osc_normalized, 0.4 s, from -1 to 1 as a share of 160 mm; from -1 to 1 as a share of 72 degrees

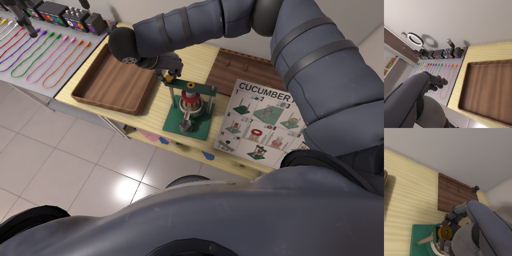R 509 -15 211, 0 0 -100, 54 -84 0, 21, tips 16 28 124, 24 65 125, 6 64 124, -10 43 56, -22 42 51. L 551 269 430, 1 0 -100, -97 -26 -1, 96, tips 15 12 123, 21 -106 124, 4 -106 125, -13 -107 122, -28 -104 102. Base. Head -12 66. Camera 108 -13 654, 40 -8 -91, -21 -98 0

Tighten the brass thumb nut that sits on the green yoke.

[0.002, 0.002, 0.000, 0.003, 0.000, 0.065, 0.41, -0.021, -0.127, 0.031, 0.009, 0.072, 0.014, 0.000, 0.067, 0.015, 0.000, 0.000, 0.000, 0.000, 0.000, 0.000, 0.000, 0.000, 0.000, 0.000, 0.000, 0.000, -1.00, 0.000, 0.000, 0.000, 0.000, 0.000, 0.000, 0.000, 0.000, 0.000, 0.000, 0.000, 0.000, 0.000, 0.000, 0.000, 0.000, 0.000, 0.000, 0.000, 0.000]
